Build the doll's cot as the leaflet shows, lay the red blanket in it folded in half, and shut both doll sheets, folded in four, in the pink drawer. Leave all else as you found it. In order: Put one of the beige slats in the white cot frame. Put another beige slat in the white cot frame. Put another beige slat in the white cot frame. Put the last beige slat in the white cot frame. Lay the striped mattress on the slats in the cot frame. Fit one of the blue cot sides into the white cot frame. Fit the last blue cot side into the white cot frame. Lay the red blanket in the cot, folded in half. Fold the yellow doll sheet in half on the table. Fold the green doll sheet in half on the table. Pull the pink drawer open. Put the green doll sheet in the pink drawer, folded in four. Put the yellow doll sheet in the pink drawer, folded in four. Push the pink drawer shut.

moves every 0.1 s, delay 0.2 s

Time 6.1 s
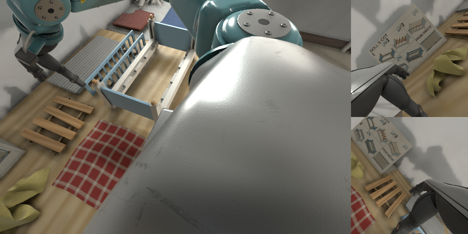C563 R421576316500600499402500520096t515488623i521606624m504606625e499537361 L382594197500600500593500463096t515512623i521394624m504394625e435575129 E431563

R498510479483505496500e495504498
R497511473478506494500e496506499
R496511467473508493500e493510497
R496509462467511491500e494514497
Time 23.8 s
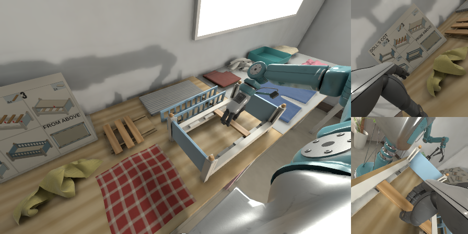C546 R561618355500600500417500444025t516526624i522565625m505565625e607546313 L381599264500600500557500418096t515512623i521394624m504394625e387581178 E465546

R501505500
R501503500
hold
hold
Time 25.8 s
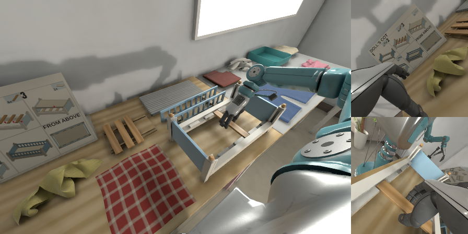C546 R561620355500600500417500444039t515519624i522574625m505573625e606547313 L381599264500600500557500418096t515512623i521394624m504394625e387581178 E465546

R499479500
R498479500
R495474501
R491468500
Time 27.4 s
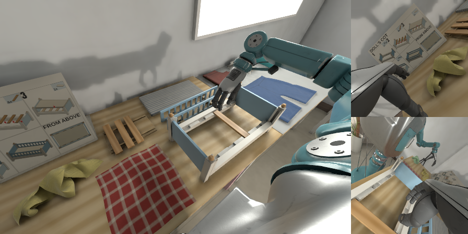C546 R546593357500600499417500444040t515519624i522574625m505574625e605547315 L381599264500600500557500418096t515512623i521394624m504394625e387581178 E465546

R457488503500499500500
R456491503
R456493503
R455496502
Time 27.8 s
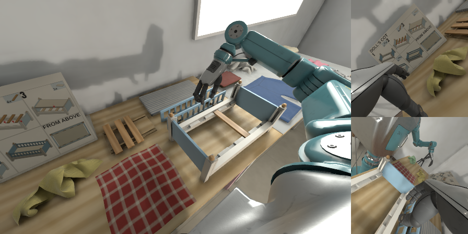C546 R527586358500600500418500442040t515519624i522574625m505574625e593554325 L381599264500600500557500418096t515512623i521394624m504394625e387580178 E465546

R455498501
R455500500
R455501500500499501500
R454501500
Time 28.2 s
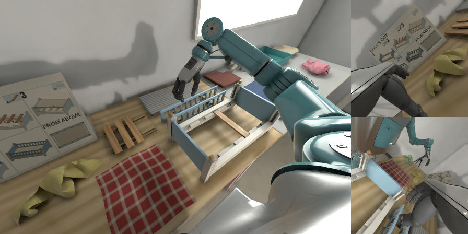C546 R508585359501600499418500442040t515519624i522574625m505574625e578559332 L381599264500600500557500418096t515512623i521394624m504394625e387580178 E465546

R454501501
R455501500501500500500
R455502499
R456504497
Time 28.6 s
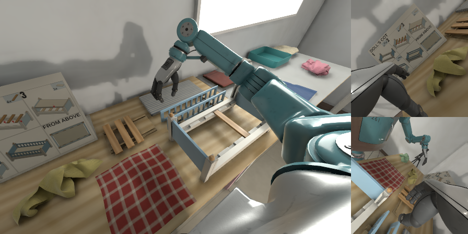C546 R489585359500600499419499441040t515519624i522574625m505574625e561561337 L381599264500600500557500418096t515512623i521394624m504394625e387580178 E465546

R457506496e465496500
R459510493e468497498
R459512490
R461516487
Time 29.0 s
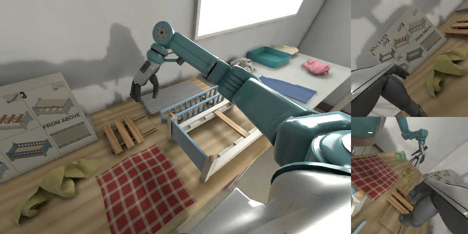C546 R470588358501600499419500441040t515519624i522574625m505574625e545560338 L381599264500600500557500418096t515512623i521394624m504394625e387581178 E465546

R462518486
R463520485
R463521483
R463521483
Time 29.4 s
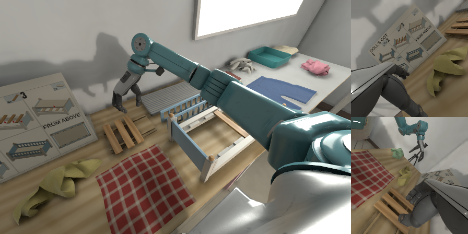C546 R454595353500600499419500441040t515519624i522574625m505574625e532561335 L381599264500600500557500418096t515512623i521394624m504394625e387581178 E465546

R463521484
R464521484
R467521485
R476520489
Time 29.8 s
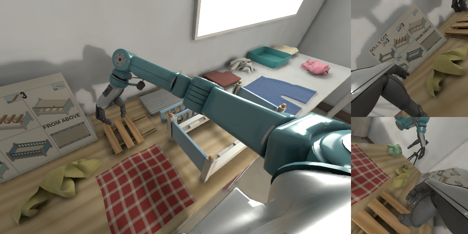C546 R440602347500600499419500441040t515519624i522574625m505574625e518563330 L381599264500600500557500418096t515512623i521394624m504394625e387581178 E465546

R486518494
R494517498
R497516499
R498516500
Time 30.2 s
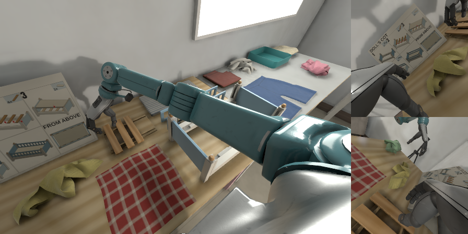C546 R429612342500600500419500441040t515519624i522574625m505574625e508564324 L381599264500600500557500418096t515512623i521394624m504394625e387581178 E465546

R499516500500499500500
R500517500
R500516500
R500510500
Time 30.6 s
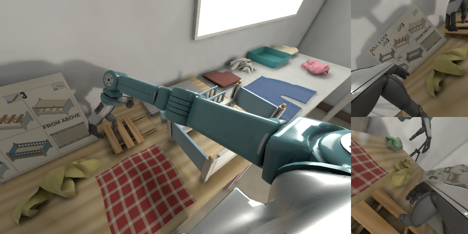C546 R429618342500600500419500441040t515519624i522574625m505574625e505565322 L381599264500600500557500418096t515512623i521394624m504394625e387581178 E465546

hold
hold
R500503500
R501507500
R500509500
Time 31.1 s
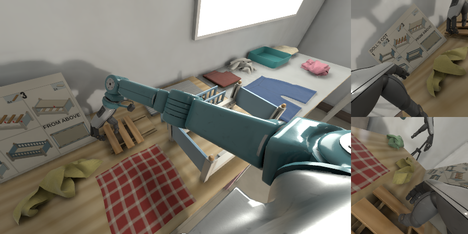C546 R429622342500600500419500441040t515519624i522574625m505574625e504566320 L381599264500600500557500418096t515512623i521394624m504394625e387581178 E465546

R500508500
R500507499
R500508500
R500508500
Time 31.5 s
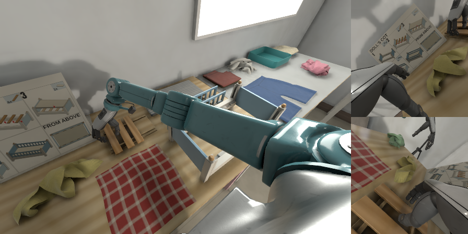C546 R429625342500600499419500441040t515519624i522574625m505574625e503567319 L381599264500600500557500418096t515512623i521394624m504394625e387581178 E465546

R500507500
R501505500
R500502500
hold
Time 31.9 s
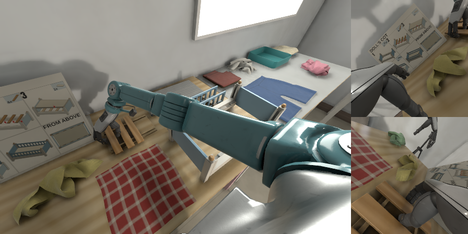C546 R429628342500600500419500441040t515519624i522574625m505574625e501567318 L381599264500600500557500418096t515512623i521394624m504394625e387581178 E465546

hold
R501501501t500503500i499497500m500498500
R502501501t500506500i499495500m500496500
Ri499500500
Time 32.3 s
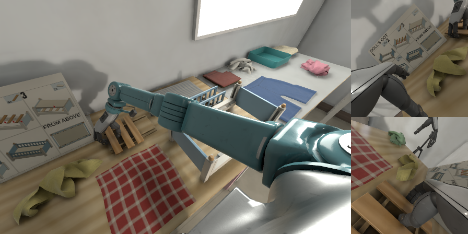C546 R429629342500600500419500441040t515519624i522574625m505574625e501567317 L381599264500600500557500418096t515512623i521394624m504394625e387581178 E465546

R501501501500501500500m500496500
Rt500504500m500496500
Rm500496500
Rt500504500m500496500
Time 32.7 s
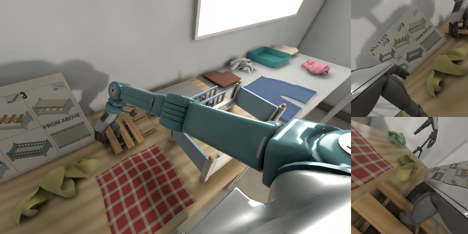C546 R429629342500600500419500441033t515524624i521575626m505570625e502568318 L381599264500600500557500418096t515512623i521394624m504394625e387581178 E465546

R500497500t500503500i500498500m499500500
R500491500t500510498i500493499m500498499
R500485500t501517495i500489498m500495498
R501482500t501517494i500489497m500493497
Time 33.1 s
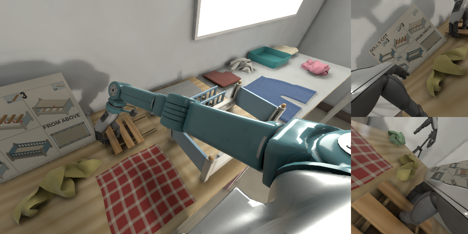C546 R429629342500600500419500441031t516525625i521574625m505568625e503568318 L381599264500600500557500418096t515512623i521394624m504394625e387581178 E465546

R505478502t501517495i500489498m500490497e514497513
R510472505t500516495e520495517
R516466507i500490498
R519462508t500517495
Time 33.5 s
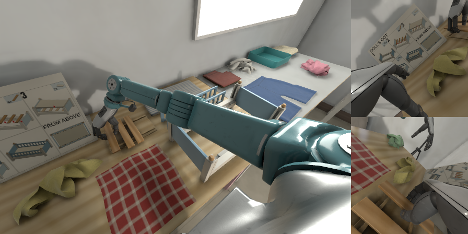C546 R430621343500600500419500442025t516529624i521569625m504568625e507567322 L381599264500600500557500418096t515512623i521394624m504394625e387581178 E465546

R522461509
R523461510
R524464511500501500500
R526469513
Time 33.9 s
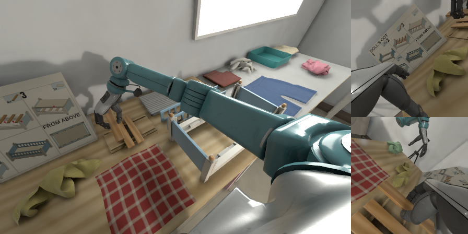C546 R438606346500600500419500442024t516529624i521569625m504568625e517564329 L381599264500600500557500418096t515512623i521394624m504394625e387580178 E465546

R530476515
R533482517
R537488519
R539492521499501500500e528495508
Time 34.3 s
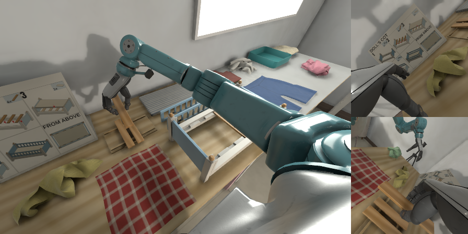C546 R449592351500600500418500442024t516529624i521569625m504568625e527561334 L381599264500600500557500418096t515512623i521394624m504394625e387580178 E465546

R540495522
R540495522
R541495521
R541495522
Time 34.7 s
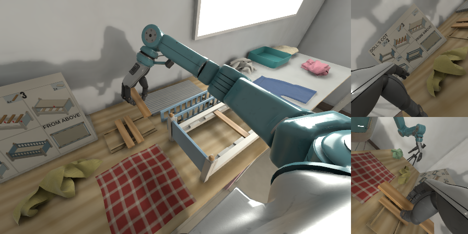C546 R465588360499600500418499443024t516529624i521569625m504568625e539559337 L381599264500600500557500418096t515512623i521394624m504394625e387580178 E465546

R541495521
R540495521
R541496518
R542497515500501499500
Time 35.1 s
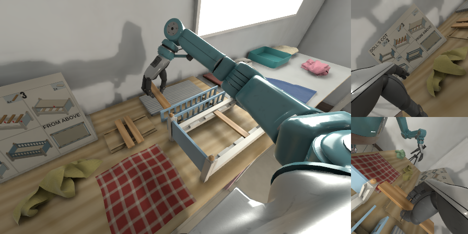C546 R483586368499600499418499443024t516529624i521569625m504568625e549558338 L381599264500600500557500418096t515512623i521394624m504394625e387581178 E465546

R543499510
R544500505e533498495
R545502500
R545502497500500500500
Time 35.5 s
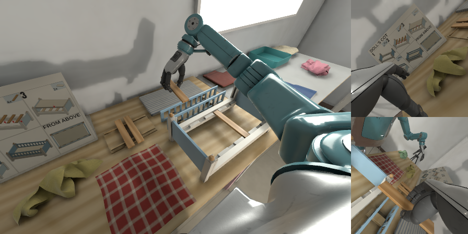C546 R498585374500600499417500444024t516529624i521569625m504568625e559557338 L381599264500600500557500418096t515512623i521394624m504394625e387581178 E465546

R545503495
R546503495
R546503496t499517495m501490497
R546502496
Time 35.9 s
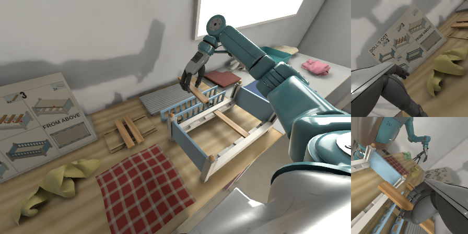C546 R520586374500600500417500444024t516529624i521569625m504568625e574557334 L381599264500600500557500418096t515512623i521394624m504394625e387580178 E465546

R546502495
R546503495
R546503496
R545503496
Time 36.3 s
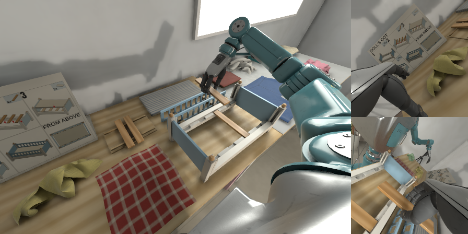C546 R539587372500600500417500444025t515528624i521568625m504568626e588555328 L381599264500600500557500418096t515512623i521394624m504394625e387580178 E465546

R546503495
R546503495
R543505496
R538510496
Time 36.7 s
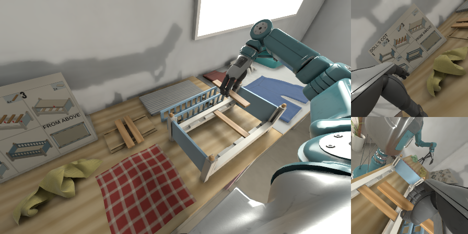C546 R556588370500600500417500444025t515528624i521568625m505568626e598551321 L381599264500600500557500418096t515512623i521394624m504394625e387580178 E465546

R530514497
R519515498
R511516499
R507517500
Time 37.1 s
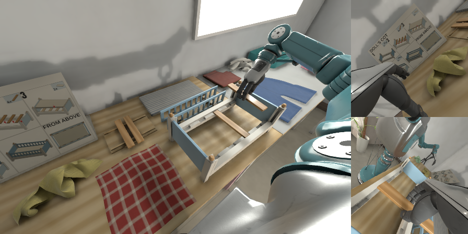C546 R575592368499600500417499444025t515528624i521568625m505568626e603547317 L381599264500600500557500418096t515512623i521394624m504394625e387581178 E465546

R505519500
R503521500
R501522500
R500523501
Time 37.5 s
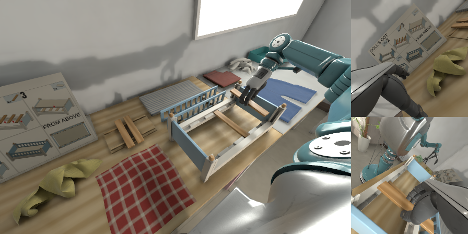C546 R579600368500600500417499444025t515528624i521568625m505568626e604548316 L381599264500600500557500418096t515512623i521394624m504394625e387580178 E465546

R500523501
R501523500
R501517500t501517495m500490496
R500509500
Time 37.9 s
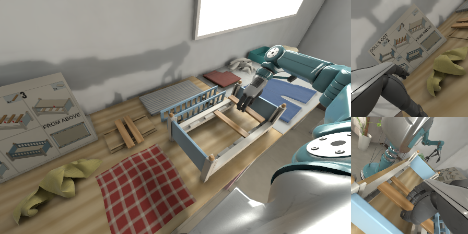C546 R579609368500600499417499444025t515528624i521568625m505568626e603551317 L381599264500600500557500418096t515512623i521394624m504394625e387580178 E465546

hold
hold
hold
R500501500499500499500
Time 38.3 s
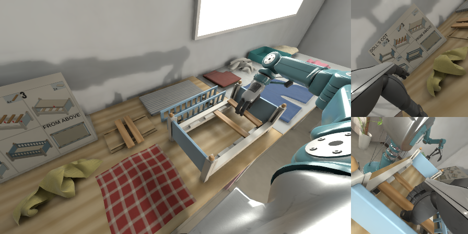C546 R579614368500600500417500444024t515528624i521568625m504567625e602553317 L381599264500600500557500418096t515512623i521394624m504394625e387580178 E465546

R501503500497500498500
R501504501496499497500
R500504501497499497500
R500504500498499498500e495502504
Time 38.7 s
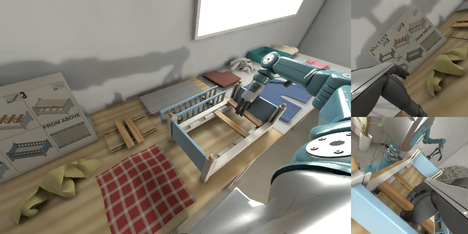C546 R579615368502600497417500444024t515528624i521568625m504567625e601554318 L381599264500600500557500418096t515512623i521394624m504394625e387581178 E465546

R501505500498500499500e495501504
R501505500
R500505500
R499505500
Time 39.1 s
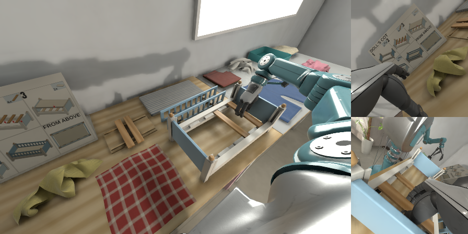C546 R580617368504600493418500443024t515528624i521568625m504567625e598556320 L381599264500600500557500418096t515512623i521394624m504394625e387581178 E465546

R500506500
R500506500
R500505500
R500503500
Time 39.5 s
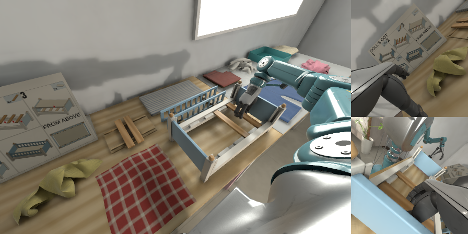C546 R580619368504600493418500443024t515528624i521568625m504568625e598557321 L381599264500600500557500418096t515512623i521394624m504394625e387581178 E465546

hold
hold
R500503500
R500504500
hold
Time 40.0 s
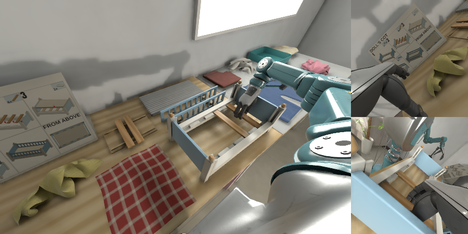C546 R580620368504600493418500443024t515528624i521568625m504567625e597557321 L381599264500600500557500418096t515512623i521394624m504394625e387581178 E465546

hold
Rt501509498i499496499m500495498
R500502500t499500500i500499500m500499500
R500501500t500499500i500501500m500501500
R500500500t500499500i500502500m500502500
R500499500t500499500i500503500m500502500
R500498500t500498500i500503500m500503500
Rt500494500i500505500m500504500
Rt500495500i500503500
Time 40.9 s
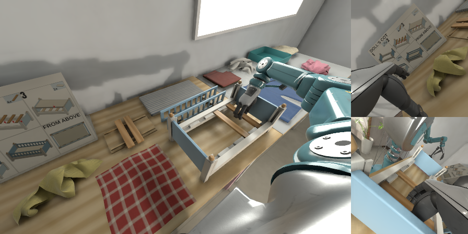C546 R579620368504600493418500443029t515525624i521570625m504569625e597557321 L381599264500600500557500418096t515512623i521394624m504394625e387581178 E465546

Ri500501501
Rm500501500
hold
R500496500
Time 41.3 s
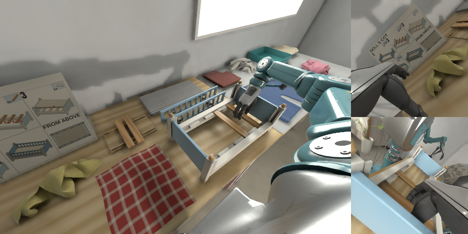C546 R579620368504600493418500443038t515520624i521574625m504573625e597557320 L381599264500600500557500418096t515512623i521394624m504394625e387581178 E465546

R500488500
R499481499
R496478498i500501500
R492474497501500501500
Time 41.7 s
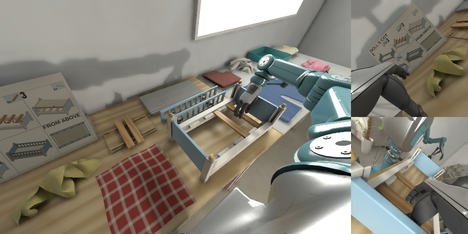C546 R580616368504600494418500443038t515520624i521573626m504574625e598556320 L381599264500600500557500418096t515512623i521394624m504394625e387581178 E465546

R486470495503500502500
R482467493504500503500
R481466492504500503500
R485473494
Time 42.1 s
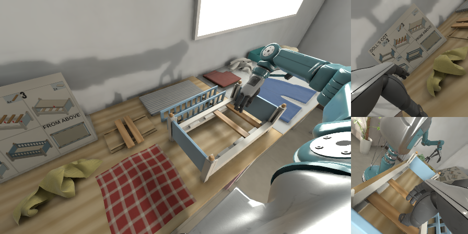C546 R575605366503600497418500443039t515520624i521574626m504574625e602551318 L381599264500600500557500418096t515512623i521394624m504394625e387581178 E465546

R493487497501500502500
hold
hold
hold
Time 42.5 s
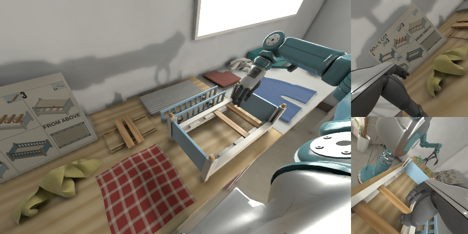C546 R570596364500600500418500443039t515520624i521574626m504574625e606545315 L381599264500600500557500418096t515512623i521394624m504394625e387581178 E465546

R481495499
R463490498
R455488497
R456488497
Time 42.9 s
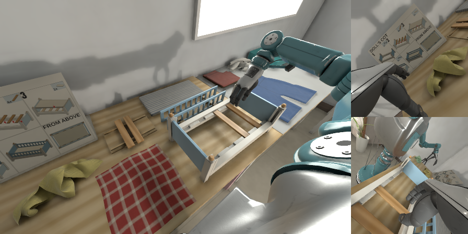C546 R565595364500600500418500443039t515520624i521574626m504574625e605545315 L381599264500600500557500418096t515512623i521394624m504394625e387581178 E465546

R456488497
R456488497500499500500
R456489497e479510516
R456490497e477508516
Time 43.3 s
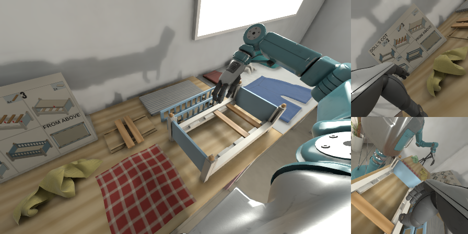C546 R546589363500600500418500443039t515520624i521574626m504574625e600550320 L381599264500600500557500418096t515512623i521394624m504394625e387581178 E465546

R455492498
R455495498
R455498499
R455499500
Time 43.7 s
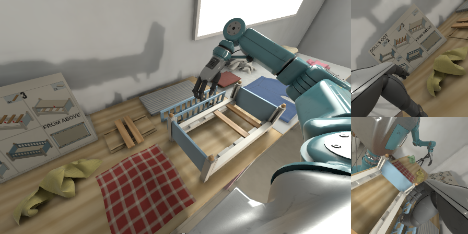C546 R527586362500600500418500442039t515520624i521574626m504574625e590555327 L381599264500600500557500418096t515512623i521394624m504394625e387581178 E465546

R454500500
R454500500
R454501500
R455501500
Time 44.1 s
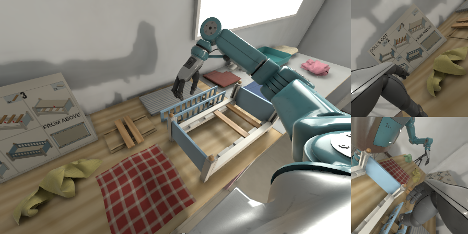C546 R508585362500600500418500442039t515520624i521574626m504574625e576559333 L381599264500600500557500418096t515512623i521394624m504394625e387581178 E465546

R455501500
R455502500e464497506
R455505498500501500500
R457507496
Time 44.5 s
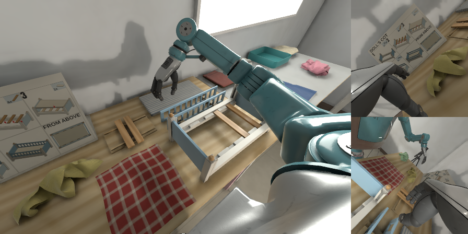C546 R491586362500600499418500442039t515520624i521574626m504574625e560560337 L381599264500600500557500418096t515512623i521394624m504394625e387581178 E465546

R458511494
R460514492
R462518489
R463521487
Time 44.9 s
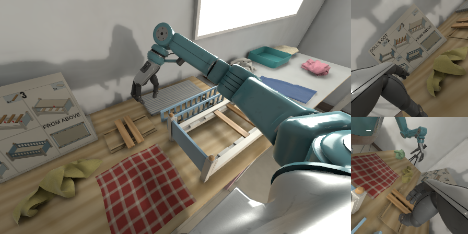C546 R473588361501600499418500443039t515520624i521574626m504574625e544559338 L381599264500600500557500418096t515512623i521394624m504394625e387580178 E465546

R463523486
R463524486
R464524485
R466524486
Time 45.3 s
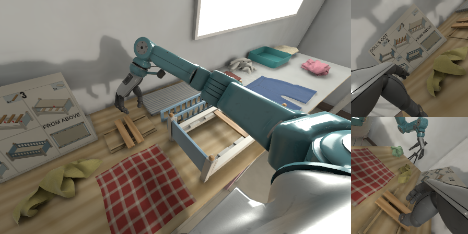C546 R455598355501600499418500443039t515520624i521574626m504574625e532562335 L381599264500600500557500418096t515512623i521394624m504394625e387580178 E465546

R473524489
R481522492
R489519496
R494516498
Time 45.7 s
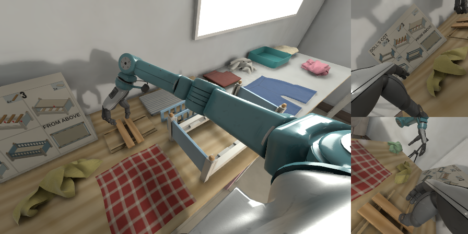C546 R443607350501600499418500443039t515520624i521574626m504574625e520565330 L381599264500600500557500418096t515512623i521394624m504394625e387580178 E465546

R497516499
R498516499
R500517500
R500517500
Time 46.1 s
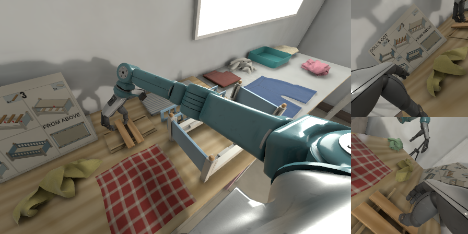C546 R439615349500600499418500443039t515520624i521574626m504574625e516567328 L381599264500600500557500418096t515512623i521394624m504394625e387580178 E465546

R500517500
R500516500
R500510500
hold
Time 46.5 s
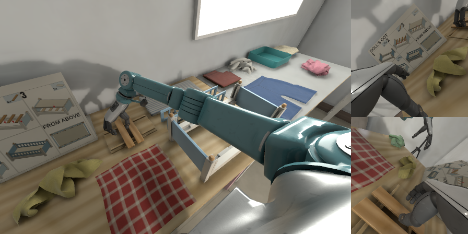C546 R439622349500600499418500443039t515520624i521574626m504574625e515569326 L381599264500600500557500418096t515512623i521394624m504394625e387580178 E465546

hold
R501503501
R502506502
R502506501
R501505500
